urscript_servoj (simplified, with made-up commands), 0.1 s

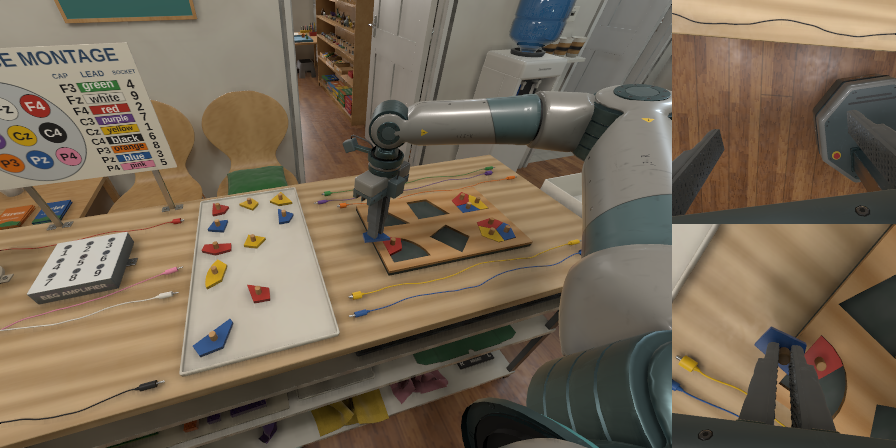R joints 105 63 -108 114 -86 83 34, 533 -374 87, 1 1 -100, 27 -96 0, 12. L joints -5 120 12 130 118 -76 41, 390 410 228, 0 0 -100, 0 -100 0, 128. Torso joints 623. Base. Head -29 41. Camera 128 -41 556, 66 -37 -66, -48 -88 0
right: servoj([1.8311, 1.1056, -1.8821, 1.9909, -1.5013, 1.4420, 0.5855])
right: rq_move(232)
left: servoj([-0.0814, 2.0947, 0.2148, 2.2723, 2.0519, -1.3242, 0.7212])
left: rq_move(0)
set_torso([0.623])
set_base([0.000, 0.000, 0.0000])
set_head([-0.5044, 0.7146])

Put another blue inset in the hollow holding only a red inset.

right: servoj([1.8491, 1.2431, -1.9283, 2.0752, -1.5435, 1.4441, 0.4496])
right: rq_move(242)
left: servoj([-0.0846, 2.0957, 0.2149, 2.2726, 2.0496, -1.3222, 0.7223])
set_base([0.000, 0.000, 0.0002])
